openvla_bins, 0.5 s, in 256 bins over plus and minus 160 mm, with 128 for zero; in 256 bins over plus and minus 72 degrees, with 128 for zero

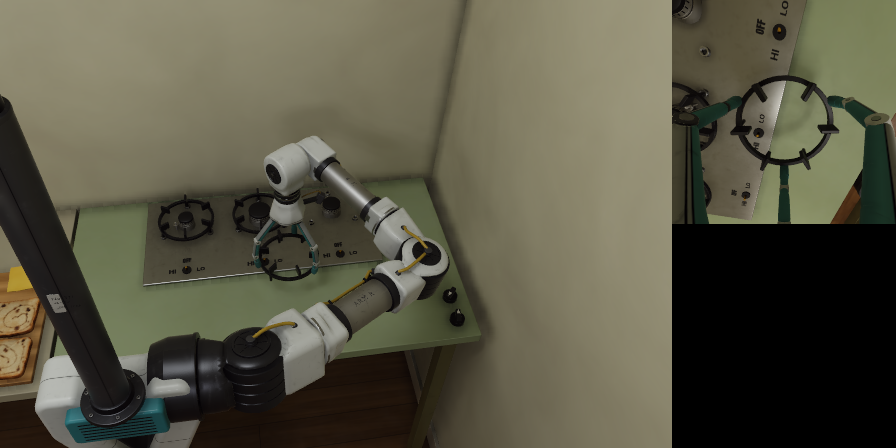R -117 76 1480, -3 68 73, -12 72 -68, 143, tips 0 -76 200, 67 40 200, -68 40 200. Base. Camera 1227, 3 -67 -74

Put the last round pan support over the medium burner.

170 61 188 128 137 138 187 128 128 128 129 128 128 127 128 128 128 128 128
